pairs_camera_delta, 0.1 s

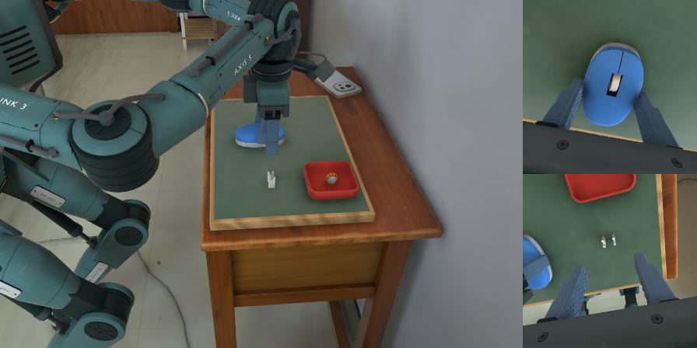R 15 -64 790, 0 78 62, 8 62 -78, 55. L 0 -95 957, -17 77 61, 9 63 -77, 59. Base. Camera 570, 0 -78 -62

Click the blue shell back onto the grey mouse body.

R: position x=+0 y=+0 z=+0 | L: position x=+0 y=+2 z=+2 grip=-12 | base forward=+0 left=+0 turn_left=+0.0
